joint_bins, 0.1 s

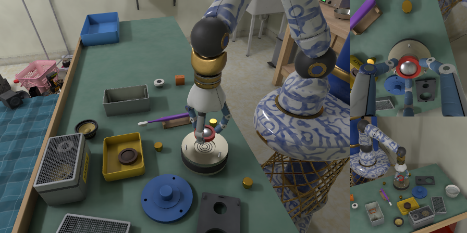R joints 38 26 61 106 -25 63 -77, 474 78 984, 0 1 -100, -33 94 1, 51, tips 0 -34 146, 29 17 146, -28 17 147. Torso joints 496. Base. Camera 684 469 1413, -24 -72 -65, -94 35 -4

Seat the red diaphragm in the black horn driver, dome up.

127 129 127 129 127 126 128 65 128 128 128 128 128 128 128 128 128 128 128 128 128
